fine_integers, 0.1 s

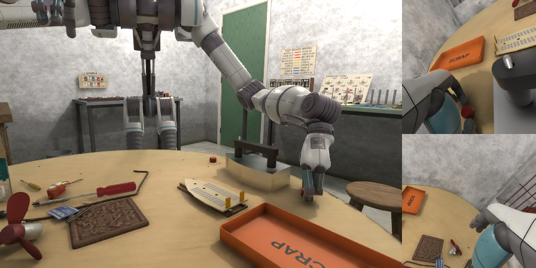R 613 -212 422, 0 0 -100, 100 0 0, 119, tips 21 -14 152, 30 130 154, 6 130 155. L 752 366 -1, -1 0 -100, -83 56 1, 15, tips 24 -33 133, 27 -81 134, 9 -55 79. Base. Camera 1236 -54 291, -95 25 -21, 25 97 0
61266,-21169,42246,22199,22205,-18,11900,2128,-1357,15191,2995,12957,15361,574,13026,15452,75192,36588,-116,14729,-27685,-102,1514,2447,-3255,13280,2653,-8085,13446,883,-5533,7925,0,0,0

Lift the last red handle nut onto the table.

61285,-21167,42261,22198,22204,-17,11900,2125,-1353,15192,2996,12954,15362,572,13023,15453,75217,36687,184,14731,-27686,-118,2114,2447,-3055,13280,2558,-8784,13475,884,-5433,8614,3,-2,1
